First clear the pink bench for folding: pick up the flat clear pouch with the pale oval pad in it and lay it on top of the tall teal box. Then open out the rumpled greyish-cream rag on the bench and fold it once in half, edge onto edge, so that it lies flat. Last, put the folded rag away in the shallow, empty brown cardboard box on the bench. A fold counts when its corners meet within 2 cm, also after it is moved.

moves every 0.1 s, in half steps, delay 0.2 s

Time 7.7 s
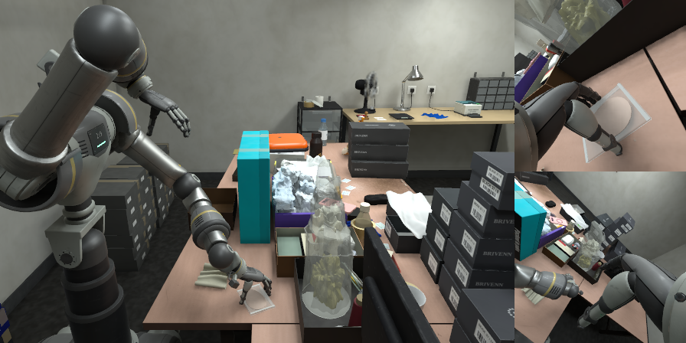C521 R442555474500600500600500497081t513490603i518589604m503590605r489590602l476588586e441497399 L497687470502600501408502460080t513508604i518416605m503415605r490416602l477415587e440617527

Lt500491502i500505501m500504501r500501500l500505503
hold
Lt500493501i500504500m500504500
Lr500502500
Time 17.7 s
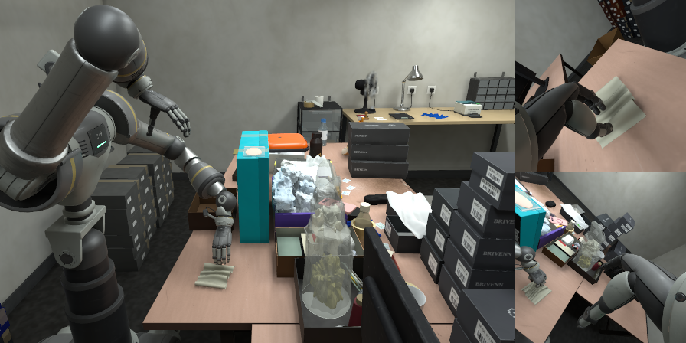C521 R442555474500600500600500497081t513490603i518589604m503590605r489590602l476588586e441497399 L466679509500600500514500599024t513479605i518443605m503442605r490442602l477440592e420596575

L501530498
L500528500
L498526499
L500514500
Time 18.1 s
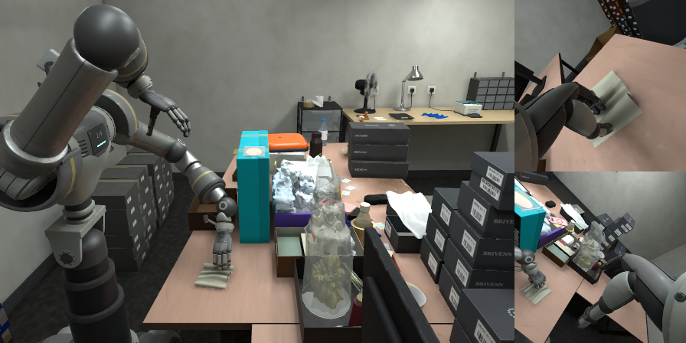C521 R442555474500600500600500497081t513490603i518589604m503590605r489590602l476588586e441497399 L466685509500600500514500599024t513479605i518443605m503442605r490442602l477440592e421599573

hold
Lt500496500i500503500m500503500r500503500l500504500
Lt500494500i500505500m500505500r500505500l500505500
Lr500505500l500505500
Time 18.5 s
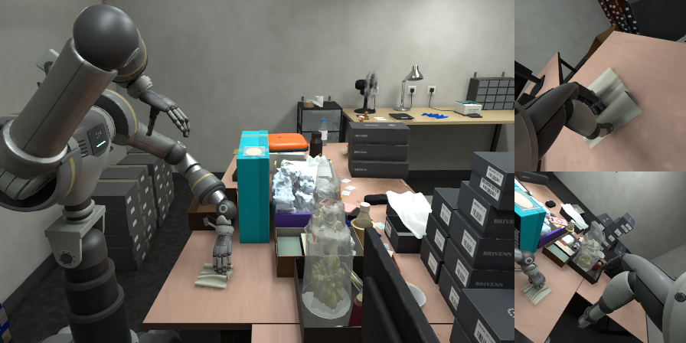C521 R442555474500600500600500497081t513490603i518589604m503590605r489590602l476588586e441497399 L466687509501600500514500599024t513479605i518443605m503442605r490442602l477440592e421600572

Lt499493499i500505500m500505500r500505500l500505500
Lt500493499i500505500m500505500r500505500l500505500
Li500505500m500505500r500505500l500505500
Lt500495500i500505500m500505500r500505500l500505500
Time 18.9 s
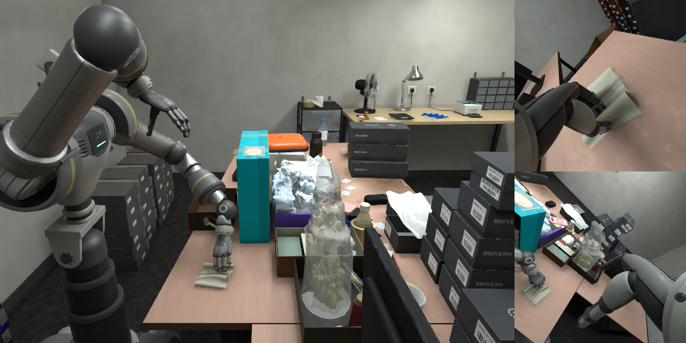C521 R442555474500600500600500497081t513490603i518589604m503590605r489590602l476588586e441497399 L466687509501600500514500599011t512473605i518449605m503449605r490449602l477448592e421600572

Lt500496500i500505500m500505500r500505500l500505500
Lt500496500i500505500m500505500r500505500l500506500
Lt500496500i500505500m500505500r500505500l500506500
Lt500496500i500505499m500505500r500505500l500506500
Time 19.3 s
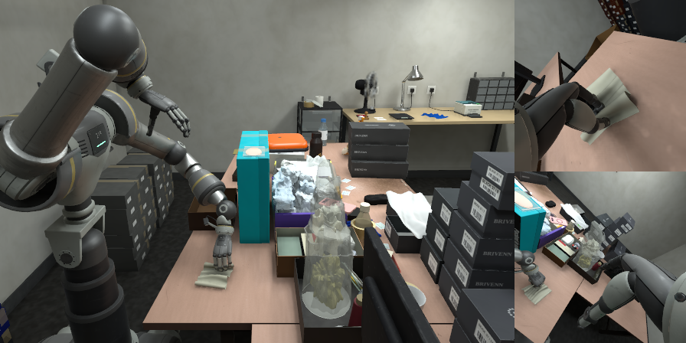C521 R442555474500600500600500497081t513490603i518589604m503590605r489590602l476588586e441497399 L466687508501600500514500599002t513469604i518454606m503454605r490454602l477453592e421600572

Lt500495500i500506498m500505500r500505500
Lt500496499i500503499m500501499
Lt501486495i499509497m500504498
Lt503475488i498515494m501507496
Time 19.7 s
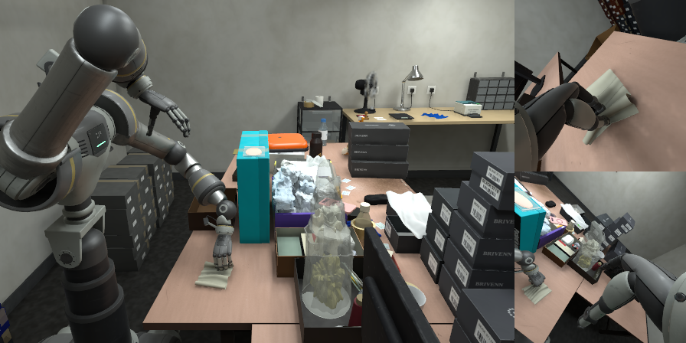C521 R442555474500600500600500497081t513490603i518589604m503590605r489590602l476588586e441497399 L466687508501600499514500599000t513468605i518457606m503459606r489460603l476459592e421600572

Lt504468483i497519491m501509495
hold
hold
L499482497
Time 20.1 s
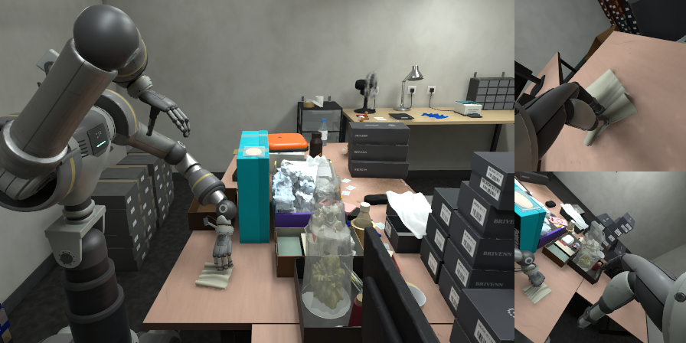C521 R442555474500600500600500497081t513490603i518589604m503590605r489590602l476588586e441497399 L466687509501600500514500599000t512467605i517457606m504459605r489462602l477460592e421600572

L498458495
L499428491
L498408488
L498400488
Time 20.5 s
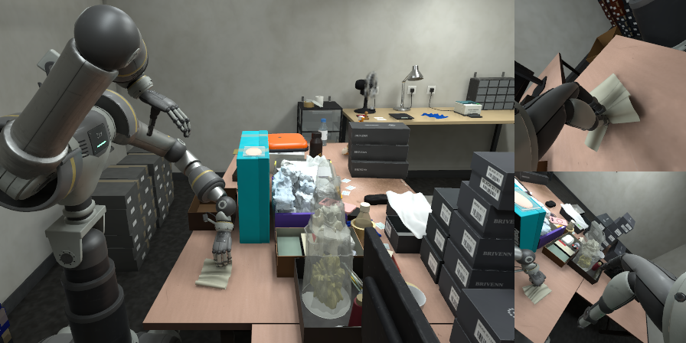C521 R442555474500600500600500497081t513490603i518589604m503590605r489590602l476588586e441497399 L465681508500600500514500599000t512466605i518457606m504459605r489462602l477460592e421598573

L498402484
L496408468
L494422452e522478500
L492468436
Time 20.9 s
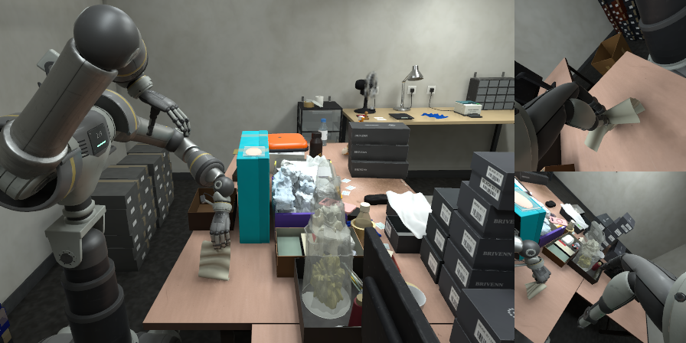C521 R442555474500600500600500497081t513490603i518589604m503590605r489590602l476588586e441497399 L465658503501600500514500599000t512466605i518457606m504459605r489462602l477460592e421588579

L491516424
L489540419
L489542419
L488538417
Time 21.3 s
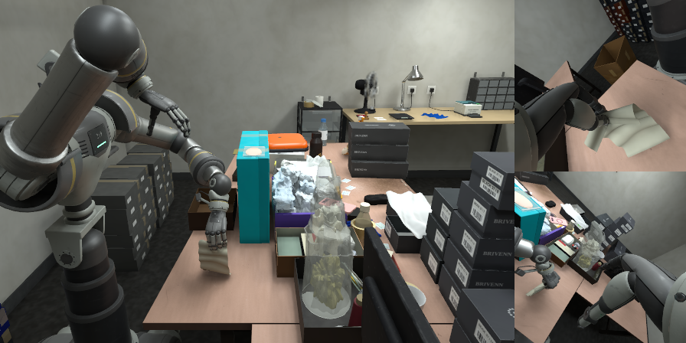C521 R442555474500600500600500497081t513490603i518589604m503590605r489590602l476588586e441497399 L463657488500600500514500599000t512466605i518457606m504459605r489462602l477460592e427593573

L488528415500500500500
L488516415
L489498419
L492466442
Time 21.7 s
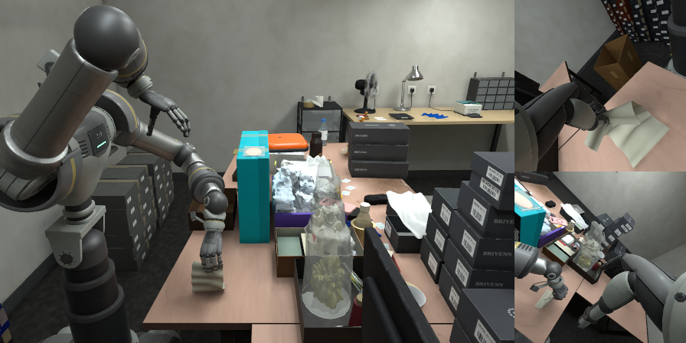C521 R442555474500600500600500497081t513490603i518589604m503590605r489590602l476588586e441497399 L460663470500600500514500599000t512466605i518457606m504459605r489462602l477460592e433602561

L495436470
L498432488
L499448497
L500472500
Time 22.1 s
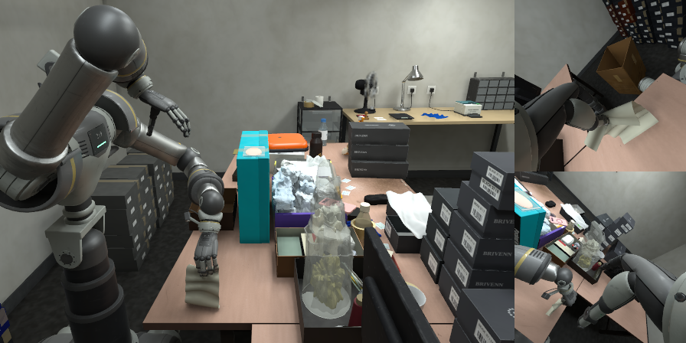C521 R442555474500600500600500497081t513490603i518589604m503590605r489590602l476588586e441497399 L459654462500600500514500599000t512466605i518457606m504459605r489462602l477460592e437603557

hold
hold
hold
hold
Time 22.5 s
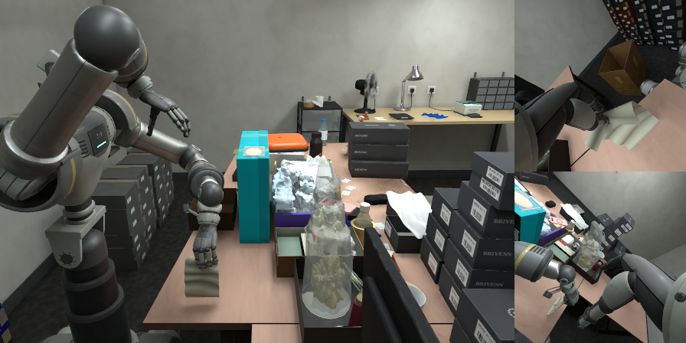C521 R442555474500600500600500497081t513490603i518589604m503590605r489590602l476588586e441497399 L459649461500600500514500599000t512466605i518457606m504459605r489462602l477460592e439601557

hold
hold
hold
hold
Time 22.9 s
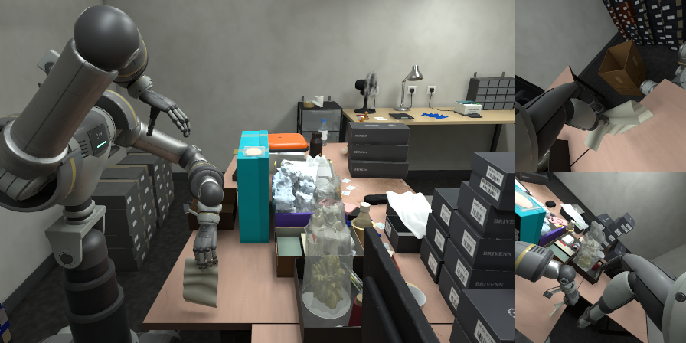C521 R442555474500600500600500497081t513490603i518589604m503590605r489590602l476588586e441497399 L459649461500600500514500599000t512466605i518457606m504459605r489462602l477460592e439601557

hold
hold
hold
hold
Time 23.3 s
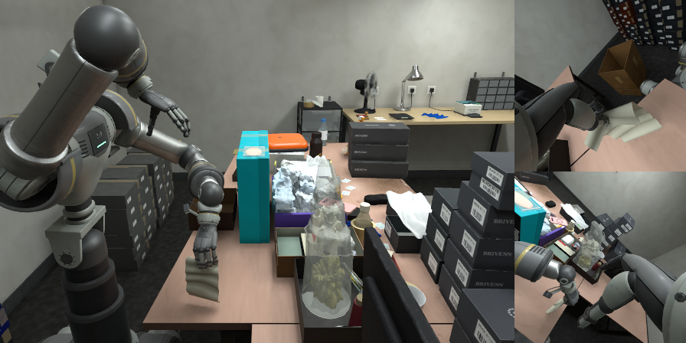C521 R442555474500600500600500497081t513490603i518589604m503590605r489590602l476588586e441497399 L459649461500600500514500599000t512466605i518457606m504459605r489462602l477460592e439601557

hold
hold
hold
hold
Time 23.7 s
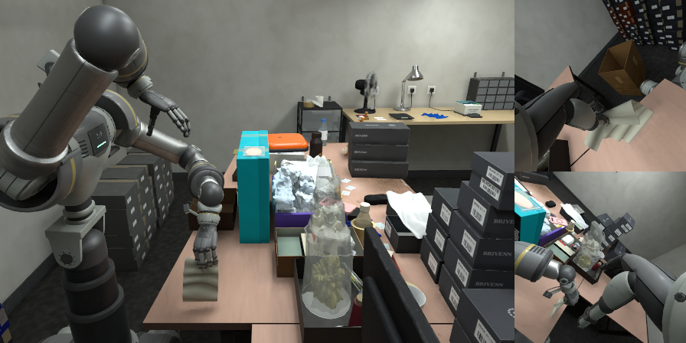C521 R442555474500600500600500497081t513490603i518589604m503590605r489590602l476588586e441497399 L459649461500600500514500599000t512466605i518457606m504459605r489462602l477460592e439601557

hold
hold
hold
hold
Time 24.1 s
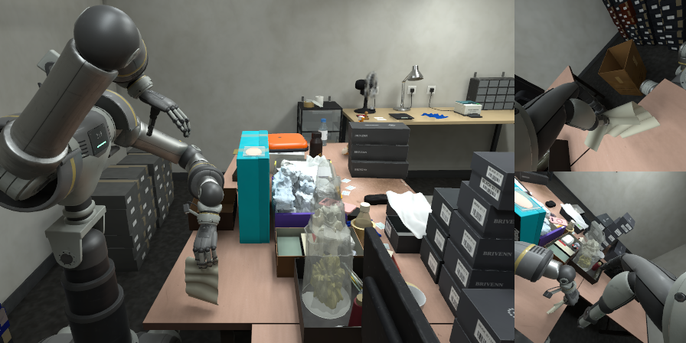C521 R442555474500600500600500497081t513490603i518589604m503590605r489590602l476588586e441497399 L459649461500600500514500599000t512466605i518457606m504459605r489462602l477460592e439601557

hold
hold
hold
hold
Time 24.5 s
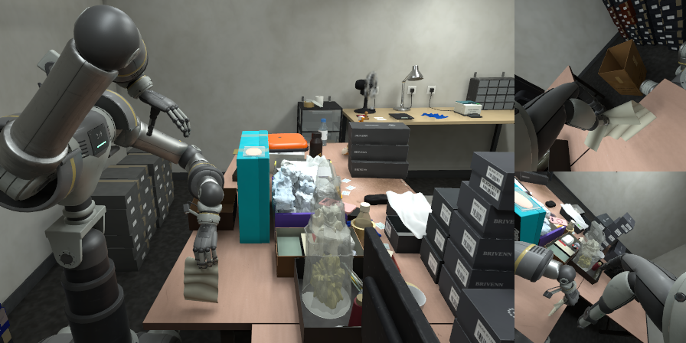C521 R442555474500600500600500497081t513490603i518589604m503590605r489590602l476588586e441497399 L459649461500600500514500599000t512466605i518457606m504459605r489462602l477460592e439601557

hold
hold
hold
hold
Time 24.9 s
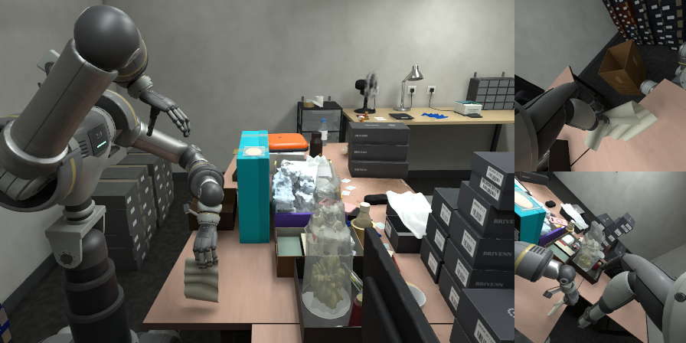C521 R442555474500600500600500497081t513490603i518589604m503590605r489590602l476588586e441497399 L459649461500600500514500599000t512466605i518457606m504459605r489462602l477460592e439601557

hold
hold
hold
hold
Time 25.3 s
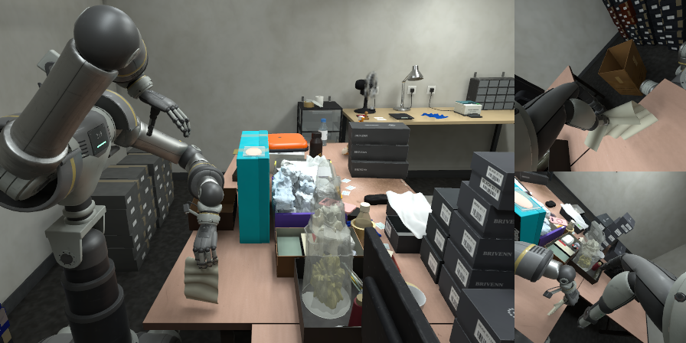C521 R442555474500600500600500497081t513490603i518589604m503590605r489590602l476588586e441497399 L459649461500600500514500599000t512466605i518457606m504459605r489462602l477460592e439601557

hold
hold
hold
hold
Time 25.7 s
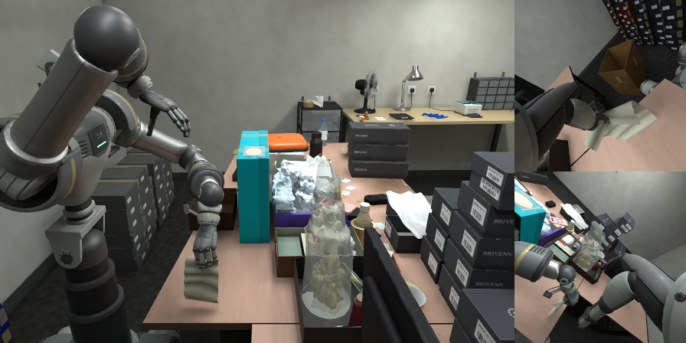C521 R442555474500600500600500497081t513490603i518589604m503590605r489590602l476588586e441497399 L459649461500600500514500599000t512466605i518457606m504459605r489462602l477460592e439601557

hold
hold
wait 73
L504516517
L504532536e484492523
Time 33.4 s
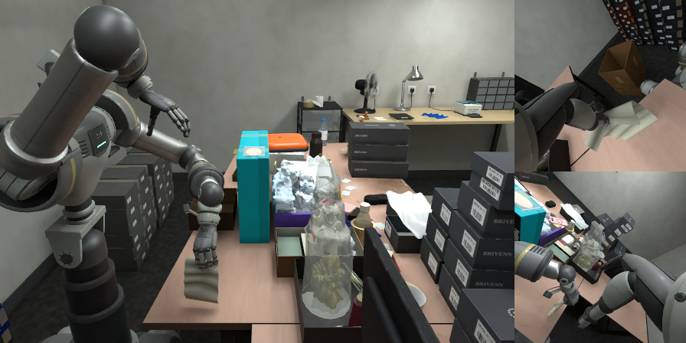C521 R442555474500600500600500497081t513490603i518589604m503590605r489590602l476588586e441497399 L459649461500600500514500599000t512466605i518457606m504459605r489462602l477460592e439601557

L506538557
L510534569
L510536574
L510538574
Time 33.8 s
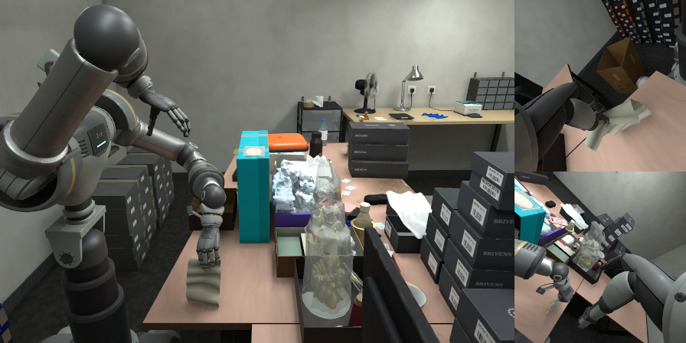C521 R442555474500600500600500497081t513490603i518589604m503590605r489590602l476588586e441497399 L461656472500600500514500599000t512466605i518457606m504459605r489462602l477460592e433599564

L510546574
L510552574
L510556569
L510558563
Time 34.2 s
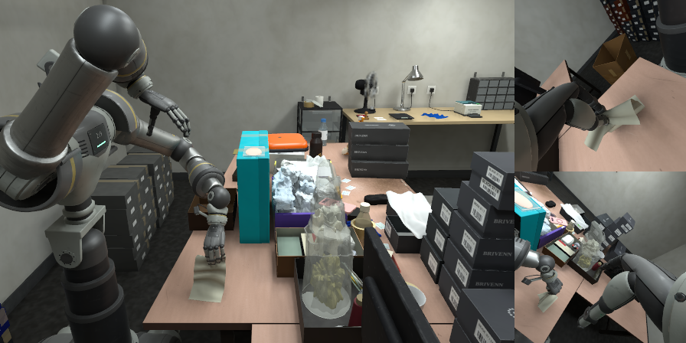C521 R442555474500600500600500497081t513490603i518589604m503590605r489590602l476588586e441497399 L462664486500600500514500599000t512466605i518457606m504459605r489462602l477460592e428597570

L508560553
L507560546
L505556539
L504548532
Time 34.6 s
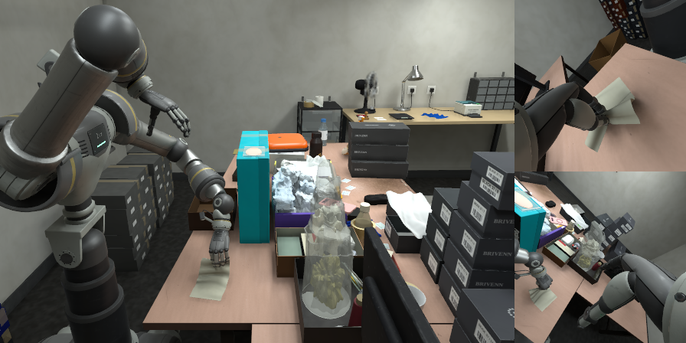C521 R442555474500600500600500497081t513490603i518589604m503590605r489590602l476588586e441497399 L465679500500600500514500599000t512466605i518457606m504459605r489462602l477460592e423599572

L503538523
L504526517t504470484i498518491
L502514510t503483492i499507497m500499499r499491502l497492502
Lt501509500i500482502m500485501r498479502l496478503
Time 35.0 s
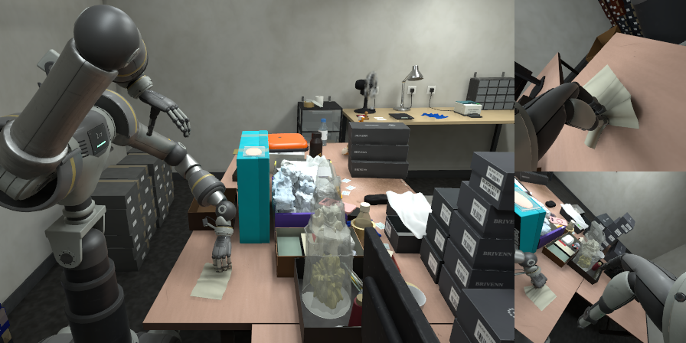C521 R442555474500600500600500497081t513490603i518589604m503590605r489590602l476588586e441497399 L465687505500600500514500599000t512466605i518457606m504459605r489462602l477460592e421601571

L498506504t501529500i500472501m500469501r499469501l499469500
Lt501534500i500468499m500472500r500472499l502474498
Lt500528499i500471498m500476499r502483498l503485497
Li499477496m500481497r502491498l502492497
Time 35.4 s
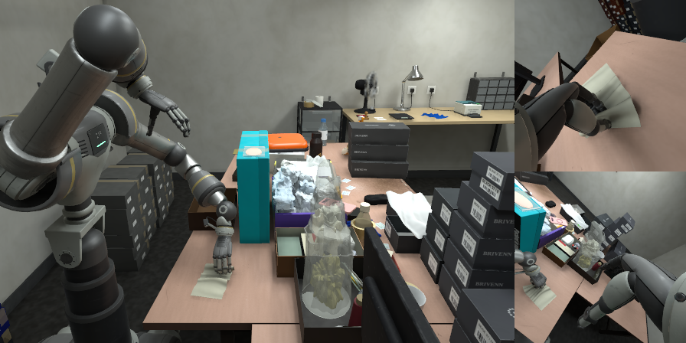C521 R442555474500600500600500497081t513490603i518589604m503590605r489590602l476588586e441497399 L466687507500600500514500599026t513480605i518444607m503440606r488437605l473435594e421602571

Lt500504499i499484496m500485497
L497504501t500498500i500495499m500489498l501497499
L501502513i500505502m500499501
L503502529t500497501i501509503m500507503
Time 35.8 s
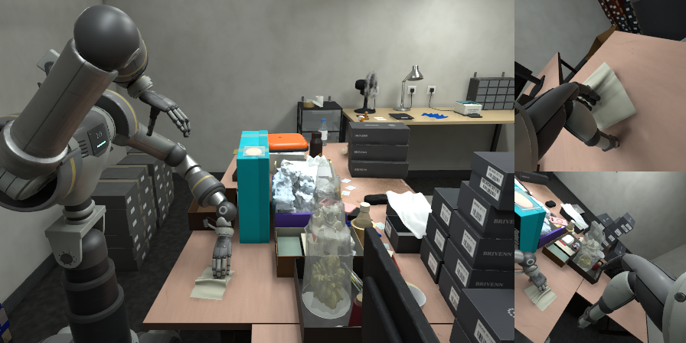C521 R442555474500600500600500497081t513490603i518589604m503590605r489590602l476588586e441497399 L466687506500600500514500599071t513500604i517415603m503417603r490424602l477425592e421602571

L503498538t500499501m500509503
L504492536m500507501e496482514
L503472519i500502500m500506500
L499452491m500503500
